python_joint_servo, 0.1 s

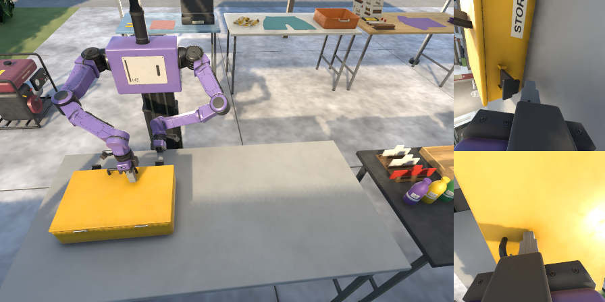R joints 76 20 93 72 -79 -92 -9, 600 -58 126, 14 6 -99, 99 -2 14, 0. L joints 60 29 71 114 -149 -100 47, 447 41 43, 77 -1 -64, -64 1 -77, 0. Torso joints 818. Base. Camera 1343 246 999, -71 11 -70, 12 99 3
right.servo_j([1.334, 0.349, 1.626, 1.262, -1.374, -1.601, -0.154])
right.gripper.move(0.000)
left.servo_j([1.042, 0.497, 1.244, 1.986, -2.599, -1.747, 0.817])
left.gripper.move(0.000)
torso.move(0.818)
base.move(0.000, 0.000, 0.000)

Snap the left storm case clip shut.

right.servo_j([1.325, 0.343, 1.620, 1.248, -1.384, -1.585, -0.167])
left.servo_j([1.043, 0.497, 1.244, 1.983, -2.599, -1.744, 0.815])
